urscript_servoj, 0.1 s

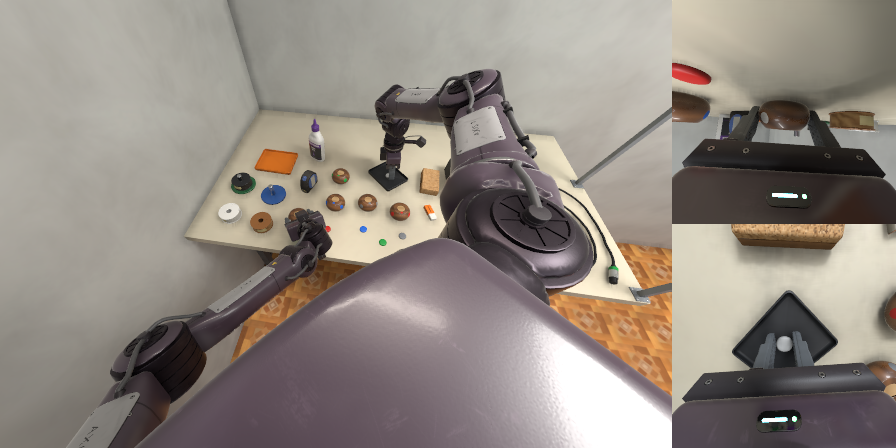R joints 87 61 -125 48 -65 17 41, 434 -630 21, -11 -9 -99, -65 76 1, 24. L joints 48 -12 -101 61 14 -62 79, 511 -242 20, 79 -21 -57, 26 97 0, 69. Torso joints 699. Camera 108 -51 646, 40 -36 -84, -67 -75 0
servoj([1.5100, 1.0603, -2.1823, 0.8308, -1.1299, 0.2997, 0.7169]) # right
rq_move(199) # right
servoj([0.8302, -0.2156, -1.7596, 1.0704, 0.2451, -1.0759, 1.3701]) # left
rq_move(96) # left
set_torso([0.699])

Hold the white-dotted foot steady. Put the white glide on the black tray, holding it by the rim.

servoj([1.4998, 1.0572, -2.1795, 0.8267, -1.1210, 0.3014, 0.7199]) # right
rq_move(208) # right
servoj([0.8297, -0.2155, -1.7589, 1.0696, 0.2444, -1.0746, 1.3703]) # left
rq_move(119) # left
